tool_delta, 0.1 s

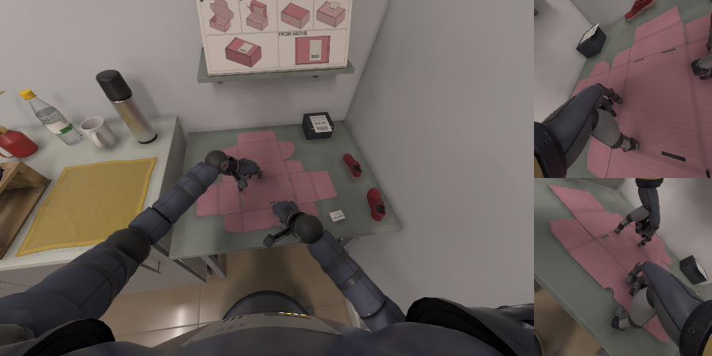R 44 671 298, -3 100 7, -40 -8 91, 29, tips 15 16 107, 16 78 107, 6 43 74, -10 40 66, -21 39 59. L -65 656 460, 0 100 1, -74 1 -67, 56, tips 15 4 124, 14 -91 125, 6 -44 73, -10 -41 64, -21 -39 58. Base. Head -3 54. Camera 672, 0 81 59, 100 0 0

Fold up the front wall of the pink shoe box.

R499503509501500500501t500500500i500501500m500500500r500500500l500500500 L500507525499501500485t500495501i501499500m500500500r500500500l499500499 B500500500 E499500
